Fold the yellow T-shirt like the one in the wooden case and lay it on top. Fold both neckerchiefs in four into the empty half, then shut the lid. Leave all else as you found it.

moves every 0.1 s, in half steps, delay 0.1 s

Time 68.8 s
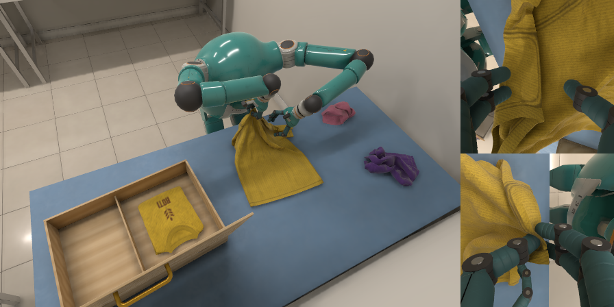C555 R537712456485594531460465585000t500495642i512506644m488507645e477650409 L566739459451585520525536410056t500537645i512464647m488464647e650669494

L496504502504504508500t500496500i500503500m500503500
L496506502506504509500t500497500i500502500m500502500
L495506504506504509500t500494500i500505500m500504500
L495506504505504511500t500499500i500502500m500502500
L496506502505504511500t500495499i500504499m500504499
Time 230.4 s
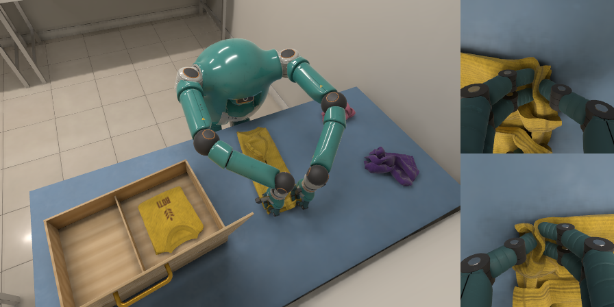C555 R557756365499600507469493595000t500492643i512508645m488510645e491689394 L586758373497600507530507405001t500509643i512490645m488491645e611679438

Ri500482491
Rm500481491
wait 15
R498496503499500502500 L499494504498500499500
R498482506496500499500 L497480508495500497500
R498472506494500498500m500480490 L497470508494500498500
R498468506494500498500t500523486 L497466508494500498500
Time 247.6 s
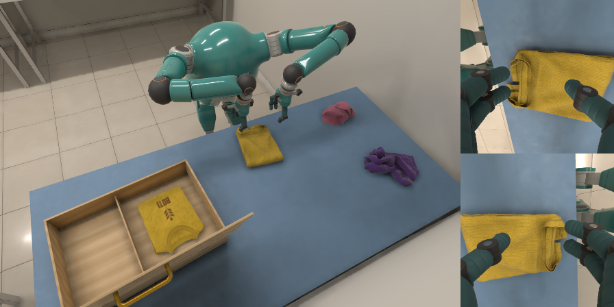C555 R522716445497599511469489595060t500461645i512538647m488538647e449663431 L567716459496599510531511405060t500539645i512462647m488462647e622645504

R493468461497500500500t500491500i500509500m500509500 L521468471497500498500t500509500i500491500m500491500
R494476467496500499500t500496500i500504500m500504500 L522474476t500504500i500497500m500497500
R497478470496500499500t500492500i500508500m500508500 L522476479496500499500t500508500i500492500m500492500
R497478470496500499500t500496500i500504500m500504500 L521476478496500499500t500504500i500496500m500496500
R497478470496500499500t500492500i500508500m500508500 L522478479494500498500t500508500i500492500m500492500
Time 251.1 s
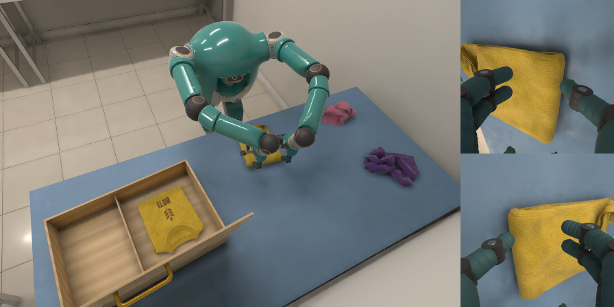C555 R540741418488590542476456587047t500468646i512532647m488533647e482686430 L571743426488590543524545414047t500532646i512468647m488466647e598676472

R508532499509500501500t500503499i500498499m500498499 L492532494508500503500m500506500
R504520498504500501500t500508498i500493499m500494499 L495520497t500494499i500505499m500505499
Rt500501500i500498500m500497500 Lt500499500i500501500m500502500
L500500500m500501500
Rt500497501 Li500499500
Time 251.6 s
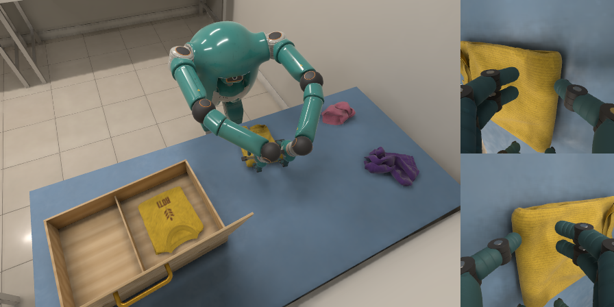C555 R541746418488588546476452584037t500473645i512527646m488528647e486689432 L570747425487588546523548415038t500528645i512472647m488472647e595680470

Rt500498500 L501502498
R502506501 L501508498501500498500
R502514501 L500514500
R500518500 L499516502
R500516500 L500516500
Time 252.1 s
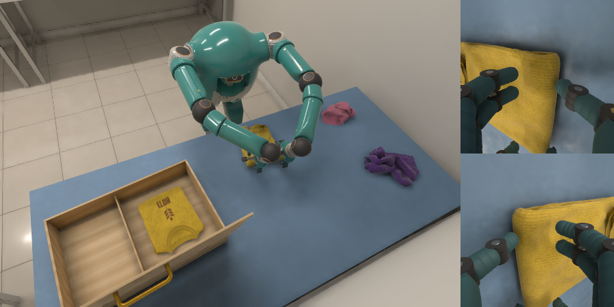C555 R541748418488588546477452585039t500471645i512527647m488528647e486690432 L570750425488588546523548415039t500528646i512472647m488472647e594682469

R502516501 L500518500
R502518501 L499518502
R500518500 L499516502
R500516500 L500514500
R500510500 L498510499
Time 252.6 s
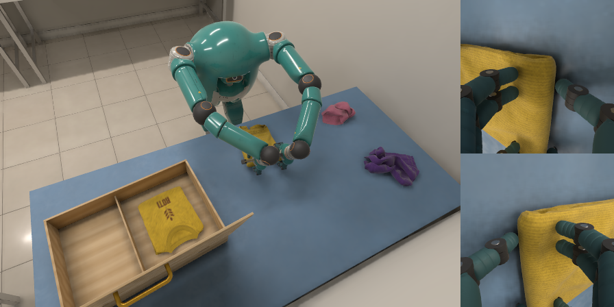C555 R541753418488588546477452585039t500471645i512527647m488528647e487693432 L570754426487588546523548415039t500528646i512472647m488472647e594684469

hold
L500502500t500501500
hold
R499502502i500499500 Lt500499500i500501500m500501500
Rt500503499i500497499m500497499 L500502503t500496499i500503499m500504499
R498504503t500509498i500492498m500492498 L500504503t500492498i500506498m500507498
R499504504t500517495i500486496m500486496 L499504502t500487496i500510497m500511497
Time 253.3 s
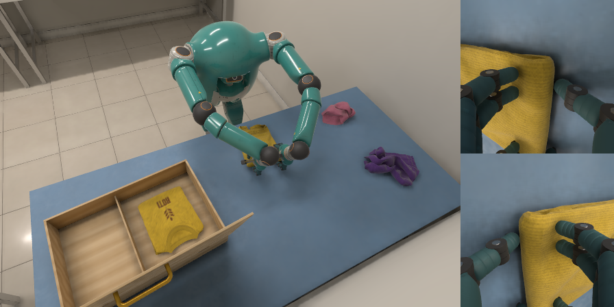C555 R541753418488588546476452585035t500474644i512526646m488526646e487693432 L570755426488588546523548415034t500525645i512474646m488474646e594685469

R499502504t500524491i500481494m500480494 L499502502t500482494i500515496m500514496
Rt500518493 L499502504t500482493i500515496m500515496
R499502502t500508498i500492498m500492498 Lt500489497i500510498m500510498
R500504503t500502501i500496501m500496501 L500502503t500497500i500504500m500504500
R498504503t500500502i500498501m500498501 L499502502t500499501i500502501m500502501
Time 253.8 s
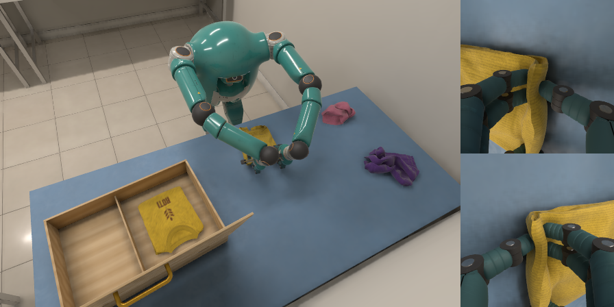C555 R541754419488588546477452585006t500490641i512513643m488513643e486693432 L570756427487588546523548415005t500510641i512487643m488487643e595685469

R498502503t500499502i500499501m500499501 L499502504t500501502i500500501m500500501
R499504504t500499501 L499504504t500505503i500498502m500498502
R499504504t500498501i500500501m500500501 L499504504t500507503i500496502m500496502
R499504504t500495502i500503501m500503501 Lt500504502
R499504504t500495503i500503502m500502502 L498502503t500503502i500499501m500498501
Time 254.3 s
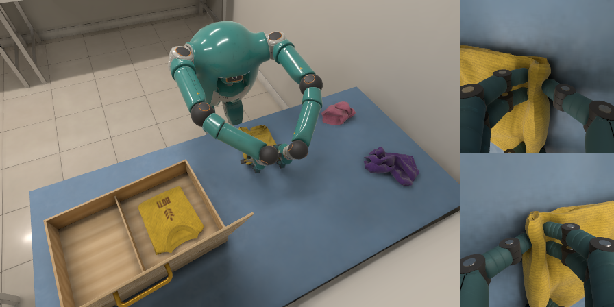C555 R541754420488588546477452585011t500486643i512514645m488515646e485694431 L569756428487588546523548415014t500515644i512484646m488484646e596684470

R498504503t500496502m500502501 L499504504t500500501i500502500m500501500
R498504503t500503499i500496499m500496499 L499504504t500496499i500504499m500505499
R498506503t500511496i500489496m500489496 L499506504t500489495i500510496m500511496
R498506503t500520491i500483493m500483493 Lt500481491i500515494m500517494
R499504502t500523487i500481491m500480491 L499504502t500478488i500518492m500519492
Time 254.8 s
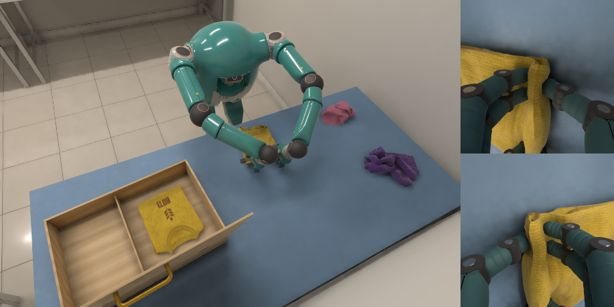C555 R541755421488588546477452585006t500489643i512512645m488512645e484694431 L569757428488588546523548415005t500511643i512488645m488488645e597684470

R499504502t500523487i500480491m500480491 Lt500478487i500518492m500519491
R500506500 L500504500t500477487i500518492m500519491
L500504500
R500506500m500480491 L502506501i500518492
Li500519492
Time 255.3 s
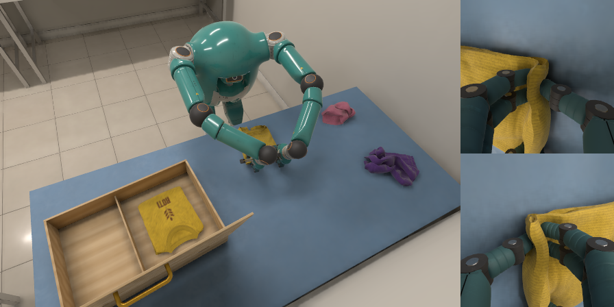C555 R541756421488588546477452585004t500490643i512511645m488512645e484694431 L569757429487588546523548415003t500509643i512489644m488489645e597685470

hold
L500504500
Lm500520491
hold
Li500519491
R499502502 L500502500
R499492504496500499500 L500490503494500498500
R498478506490500497500 L500476507490500497500e526458516
R500468507485500497500 L499466509487500498500t500477486
R498464506486500495500t500523487 L497464508487500498500
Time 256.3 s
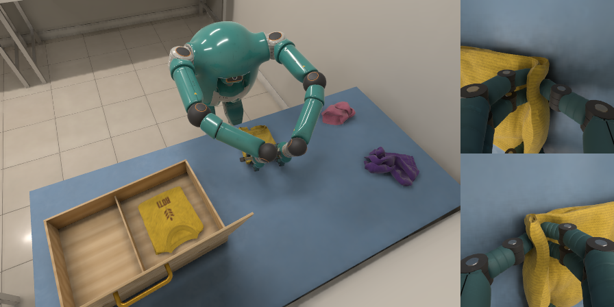C555 R540752422489590542476457587004t500490643i512510645m488512645e479690429 L569754429489590542524544413002t500509643i512489645m488490645e601678472

R498466506488500496500 L498466506488500496500
R497466508488500496500 L498466506486500495500
R497460515488500496500m500480491 L495460514486500495500
R494452518486500495500 L493454520485500497500
R493452520485500497500 L494450523485500497500
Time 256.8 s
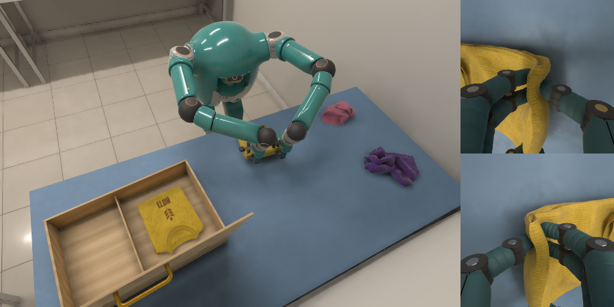C555 R540742424492595530475469592004t500490643i512510645m488511645e472682428 L568744432492595530525531408002t500509643i512490645m488490645e608667479

R494452523485500497500 L494450523485500497500
R494452523486500495500i500481491 L492452521485500497500
R493452520486500495500 L492452521485500497500
R493450520485500497500e481456506 L494452523486500495500
R494452523485500497500m500480491 L494452523486498495500e508456533
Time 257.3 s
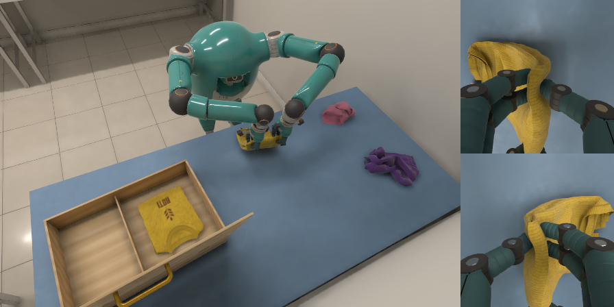C555 R538729430496599516474483595004t500490643i512510645m488511645e465671429 L566731438495599516526516405002t500509643i512490645m488490645e613655487

R494452523485500497500 L495452521486500495500
R493450520486500495500t500524486 L493450520485500497500
R493448517486498495500 L492450519485500497500
R491448516488498496500 L489448519488498496500
R491446516488498496500 L489446519488498496500
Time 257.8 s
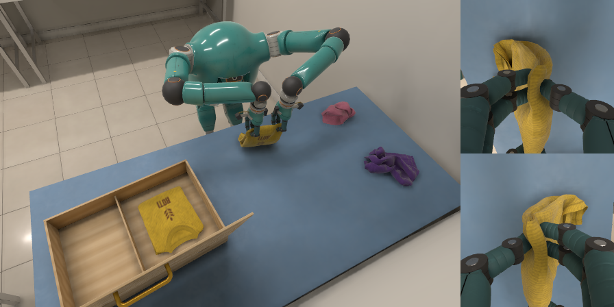C555 R536716435500600502473498596004t500489643i512509645m488511645e461661431 L564718443499600502526502404002t500509643i512490645m488490645e615645496

R491446516488498496500 L490446517488498496500
R490444515487498498500 L490444517488498496500
R490446515487498498500 L490446517488498496500
R492446514488498496500 L490446517488498496500e503484520
R492446511488498496500 L491448513488500496500e502490514
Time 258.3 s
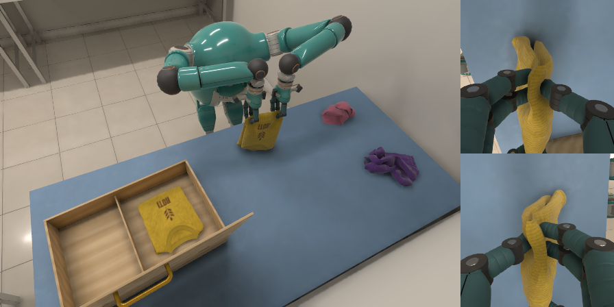C555 R533701439503599490472510595004t500489643i512509645m488511645e458652434 L562703447503599490528490405002t500509643i512490645m488490645e616639503

R494450498488498496500 L494452501491498496500e499496504
R499456484490498497500 L498456486491498496500e498500496
R500458476490500497500 L499458477490498497500e493496495
R500458476489498495500 L499460477490498497500e491492499
R499460477488498496500 L500458480489498495500e491496496
